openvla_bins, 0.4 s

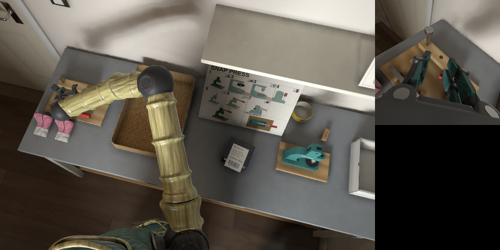R -556 -157 1390, -21 -43 88, 96 -25 11, 39. Base. Camera 1370, 1 -35 -94

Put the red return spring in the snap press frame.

137 124 134 142 146 180 89 128 128 128
